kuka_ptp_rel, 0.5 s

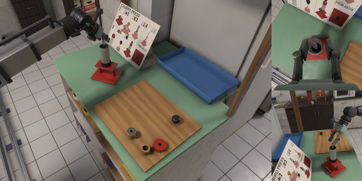R joints -12 97 108 112 14 -59 158, 836 220 263, 56 34 -76, 52 -86 0, 40. Torso joints 664. Base. Camera 415 -660 833, 41 58 -71, 81 -58 0

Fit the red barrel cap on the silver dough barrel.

PTP_REL {A1 6.39, A2 -0.75, A3 -4.9, A4 -5.1, A5 -2.69, A6 -5.71, A7 -37.99}
GRIP(86.5)
